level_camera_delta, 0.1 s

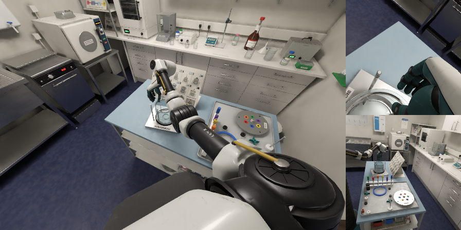R -113 515 558, 9 98 -19, -97 13 20, 23, tips 15 28 125, 21 66 125, 3 66 126, -13 66 121, -28 68 109. Base. Head -25 50. Camera 688, 0 77 64, 100 0 0

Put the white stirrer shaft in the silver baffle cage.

R513470504502501501499t500500500i500501500m501500500r500500500l500500500 E501500
